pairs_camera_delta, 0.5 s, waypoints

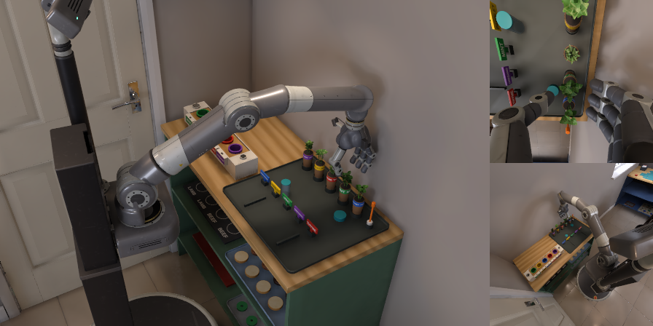R 360 14 1805, 3 78 63, 87 -33 37, 62, tips 0 -44 176, 30 41 178, 0 41 178, -30 41 178. Base. Camera 1309, 0 -78 -62

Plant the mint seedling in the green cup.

position x=-1 y=+69 z=+55 rotation rx=+0.4 ry=+0.0 rz=-0.1 grip=+1 thumb thumb_x=+0 thumb_y=+0 thumb_z=+0 index index_x=+0 index_y=+0 index_z=+0 middle middle_x=+0 middle_y=+0 middle_z=+0 ring ring_x=+0 ring_y=+0 ring_z=+0 | base forward=+0 left=+0 turn_left=+0.0
